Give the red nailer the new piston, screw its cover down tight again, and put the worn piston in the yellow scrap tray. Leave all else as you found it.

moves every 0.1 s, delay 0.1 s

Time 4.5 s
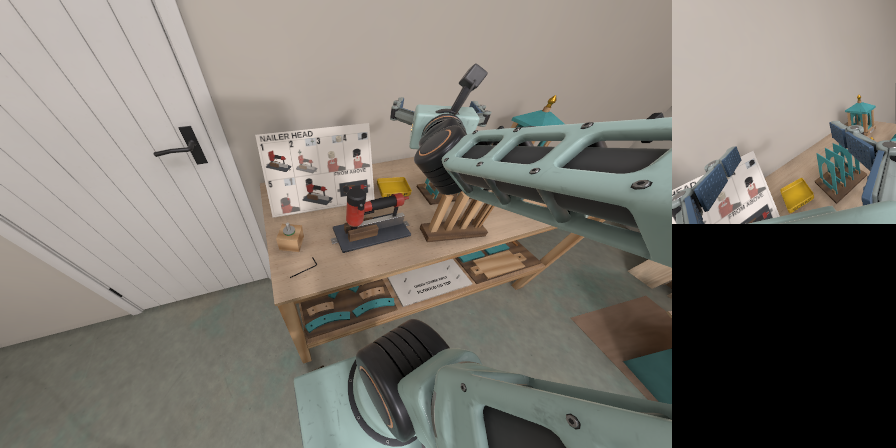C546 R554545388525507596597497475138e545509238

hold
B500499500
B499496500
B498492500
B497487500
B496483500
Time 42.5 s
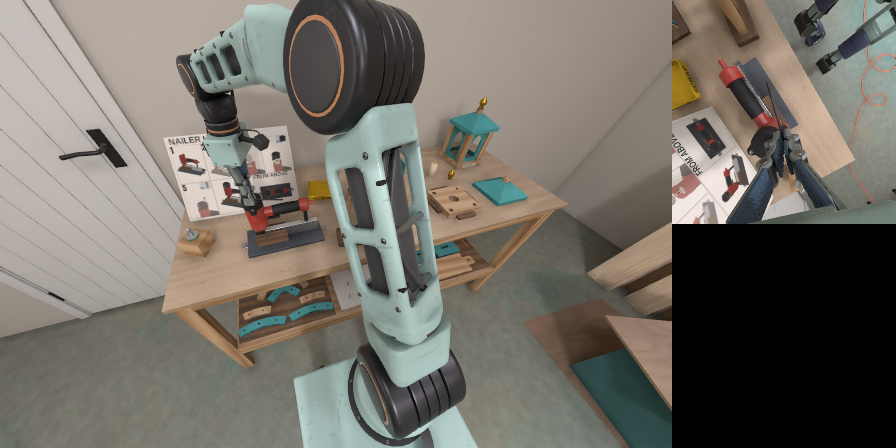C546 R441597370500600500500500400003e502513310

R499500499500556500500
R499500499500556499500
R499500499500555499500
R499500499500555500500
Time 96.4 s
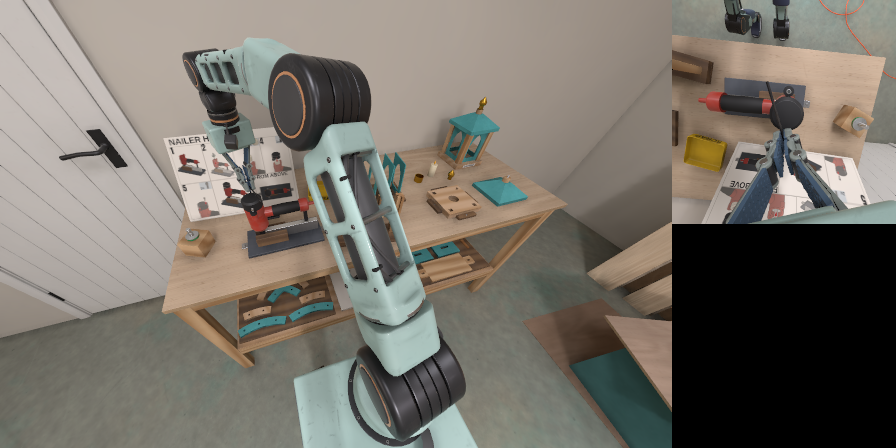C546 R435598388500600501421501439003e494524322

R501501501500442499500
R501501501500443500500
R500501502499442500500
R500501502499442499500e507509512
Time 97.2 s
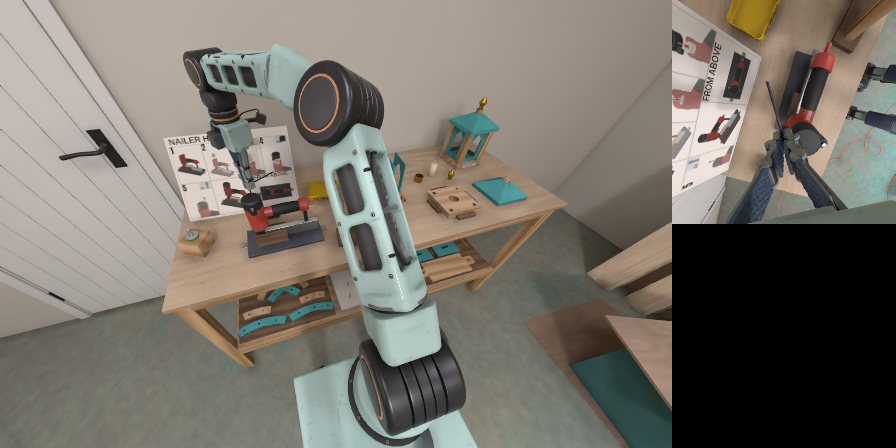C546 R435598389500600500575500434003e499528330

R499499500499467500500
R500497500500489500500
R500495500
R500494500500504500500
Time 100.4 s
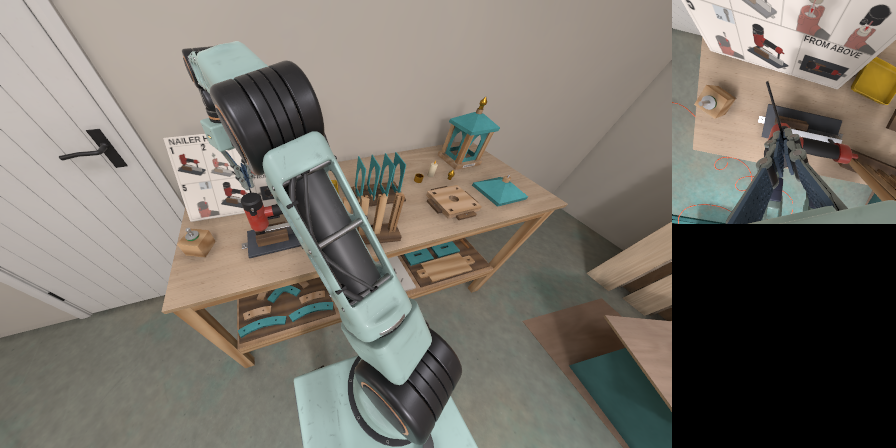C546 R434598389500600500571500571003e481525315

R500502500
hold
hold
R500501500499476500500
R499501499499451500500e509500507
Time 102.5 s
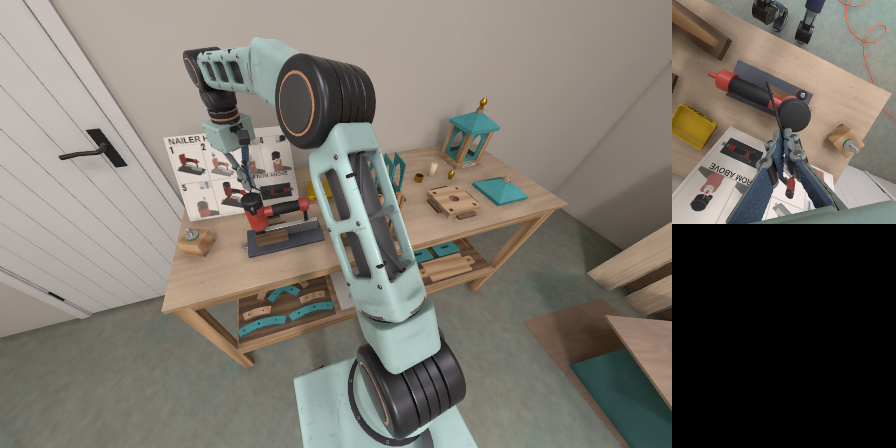C546 R435598388500600500445500417003e496524324

R500501501500443500500
R500501501500442500500
R500501501500443500500
R499501501500441500500
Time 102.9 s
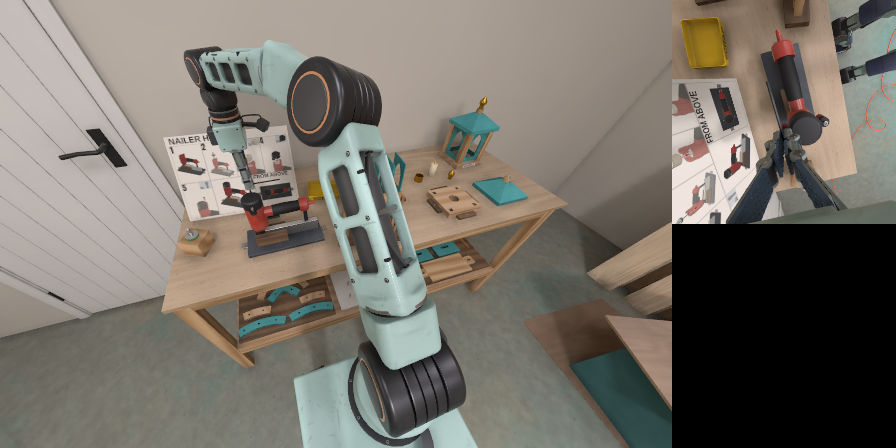C546 R435598389500600500539500408003e498526328

R499501501499442500500
R499501501499447499500
R499499500500466500500
R500497500
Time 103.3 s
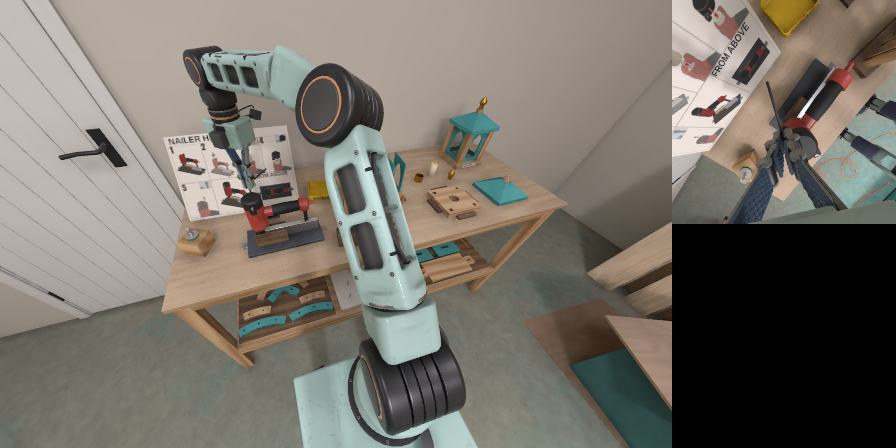C546 R435598389500600500592500461003e500529332

R500495500500498500500
R500495500500504500500
R500498500500525500500
R501499499500546500500e498496496
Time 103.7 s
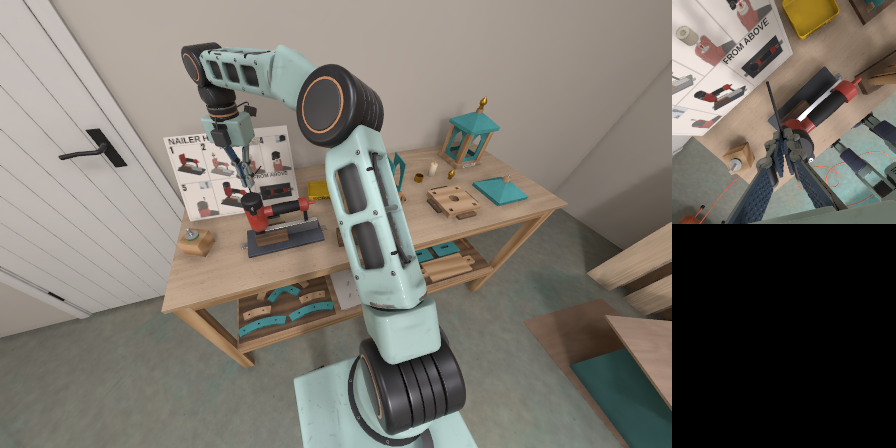C546 R435596389500600500598500478003e500529332

R501500499500557500500
R502501499500559500500
R501500498500557500500
R500499498500557500500
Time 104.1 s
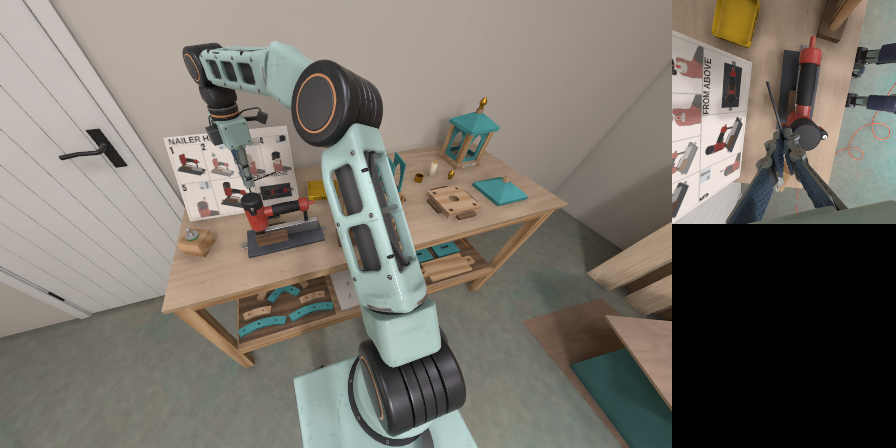C546 R435596389500600500562500422003e499527329

R500500499500558499500
R500500498500558499500
R500500498500558500500
R499500498500558500500
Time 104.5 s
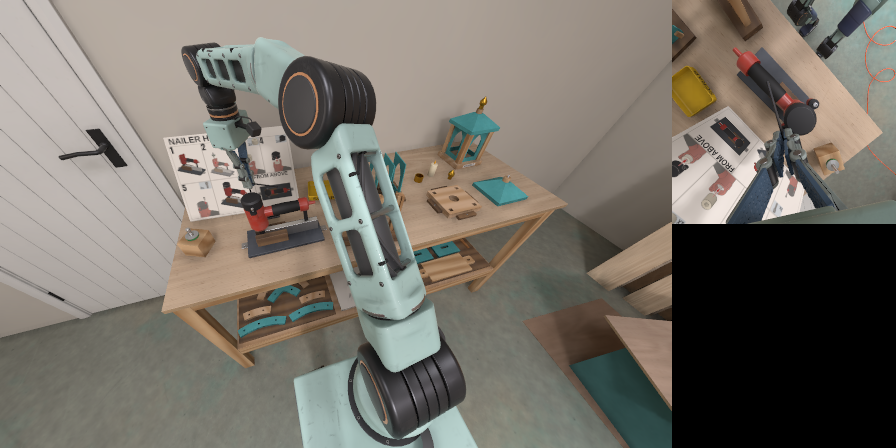C546 R435596388501600500469500405003e495525325

R499501499500558500500
R498500500501557500500
R499500500501558500500
R498500500500557500500
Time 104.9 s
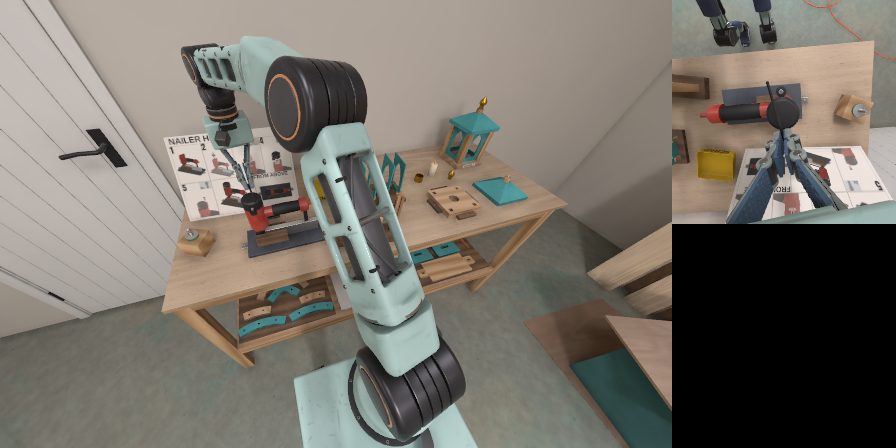C546 R435596388500600500407500464003e492524322

R498501500500558500500
R499501500500557500500e495500497
R499500500500557500500
R499500501500557500500
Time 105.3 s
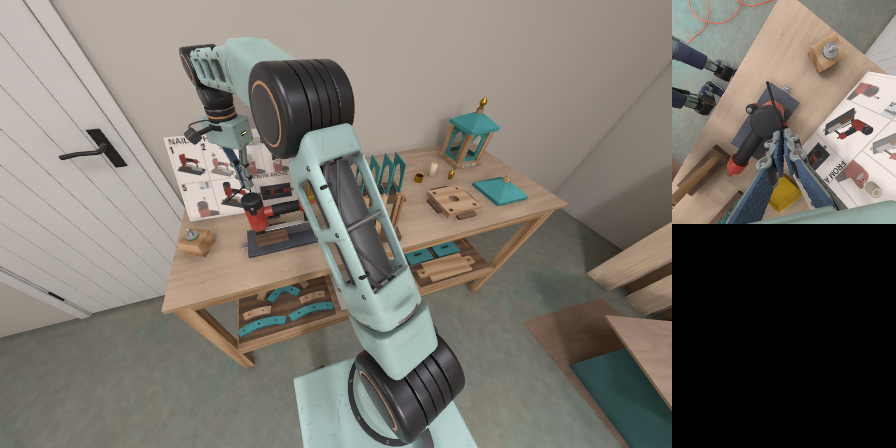C546 R434597388500600500413500549003e489524319

R498500502500558500500
R499500502500558500500
R500500502501559500500
R501500502501559500500
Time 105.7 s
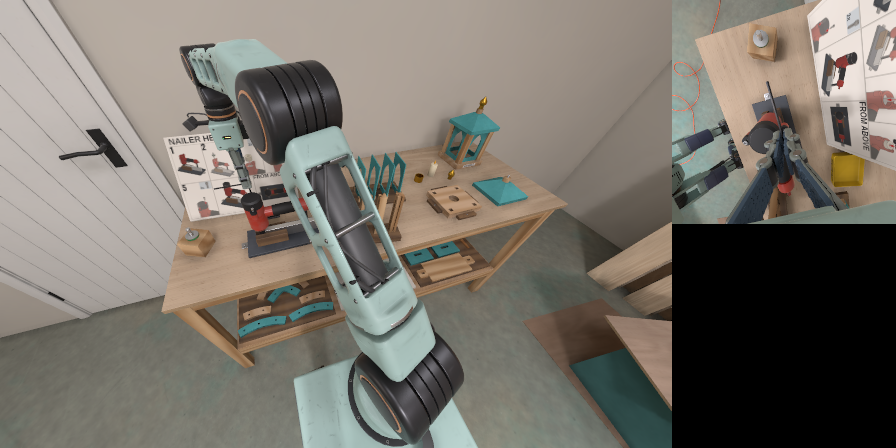C546 R433597388500600499482501598003e485524318

R501500502500557500500
R501501501500553500500
R500502501500533500500
R500502500
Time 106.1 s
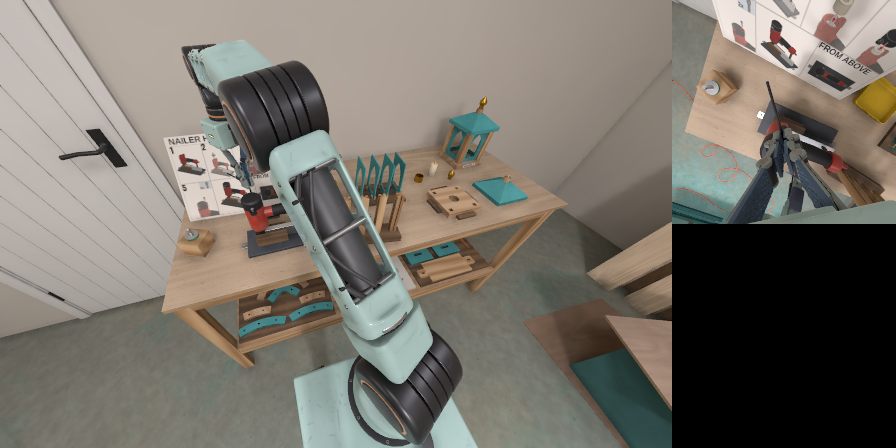C546 R434597389500600500555500583003e482525315

R500503500
R500503500
R500502500
hold
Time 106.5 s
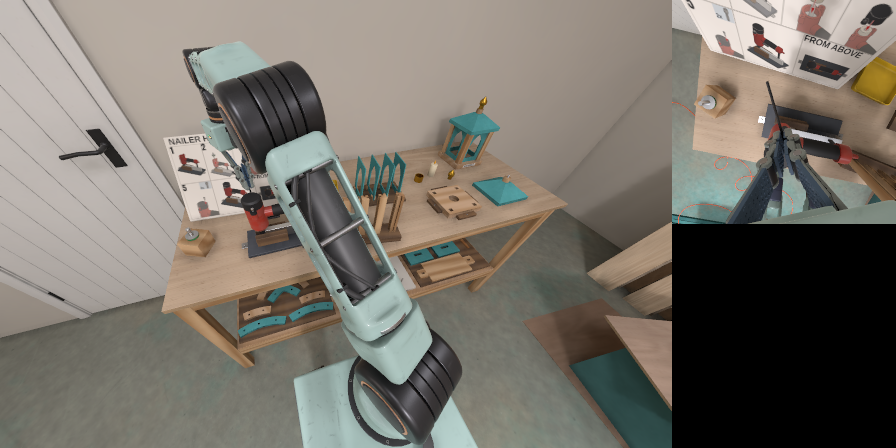C546 R434598389500600500570500571003e481525315

hold
R500501499500476500500
R499501499500451500500
R500501498500444500500
R500501498499443500500
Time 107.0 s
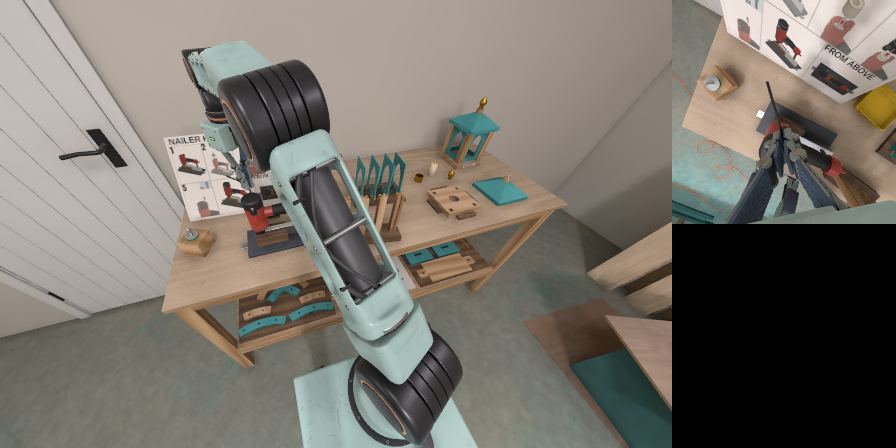C546 R434598389500600500550500586003e483525316

R500501498499442499500
R501501498499442499500
R501501498499442500500
R502501499499443500500
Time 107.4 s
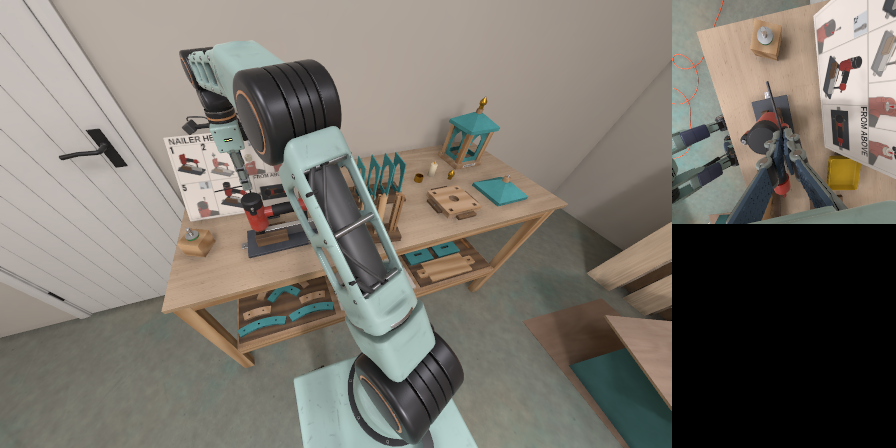C546 R433598388501600500455500589003e486524318

R502501499499442500500e512499508
R502501499500441500500
R502501499499442500500
R502501500499442500500
